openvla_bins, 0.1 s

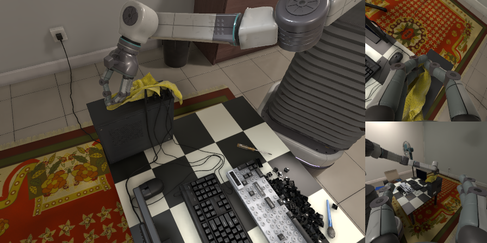R 194 -839 887, -28 80 -53, -96 -27 11, 126, tips 0 -75 146, 12 74 147, -12 74 147. L -211 -64 677, -42 85 32, -85 -49 18, 0, tips 0 4 146, 12 -5 147, -12 -5 147. Camera 839, 5 -60 -80

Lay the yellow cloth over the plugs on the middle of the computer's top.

128 128 128 128 128 128 255 128 128 128 128 128 128 128 128 128 125 131 134 128 128 128 0 128 128 128 128 128 128 128 128 128
